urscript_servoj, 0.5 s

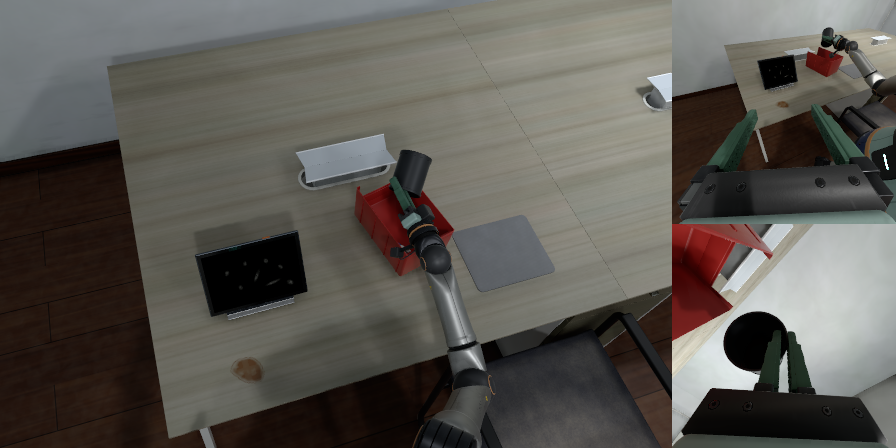R joints -12 43 55 88 -145 27 -131, 369 -792 226, 72 -69 -6, 50 46 74, 8. L joints 50 40 -15 131 -87 76 8, 373 63 348, 29 -87 -40, -92 -36 12, 80. Torso joints 265. Camera 176 49 1372, 20 -49 -85, -89 -46 6
servoj([-0.2168, 0.7438, 0.9663, 1.5430, -2.5234, 0.4703, -2.2822]) # right
rq_move(229) # right
servoj([0.8742, 0.7036, -0.2625, 2.2926, -1.5139, 1.3342, 0.1444]) # left
rq_move(0) # left
set_torso([0.265])

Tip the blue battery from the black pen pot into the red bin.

servoj([-0.1867, 0.7440, 1.0332, 1.8141, -2.4525, 0.9391, -2.0271]) # right
rq_move(255) # right
servoj([0.8700, 0.7045, -0.2614, 2.2940, -1.5145, 1.3329, 0.1423]) # left
set_torso([0.266])
